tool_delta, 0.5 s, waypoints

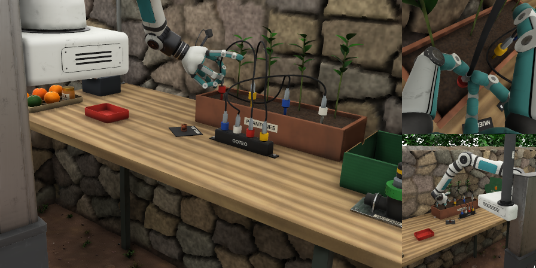R 86 313 1487, 86 51 2, -31 55 -78, 9, tips 0 -13 133, 89 -29 145, 9 5 130, -1 13 132, -89 -29 146. Base. Camera 476, 1 33 95, 100 -4 0

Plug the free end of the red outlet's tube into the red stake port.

R498501506500499500501t500527473i501500500m483484479r508477478l499499499
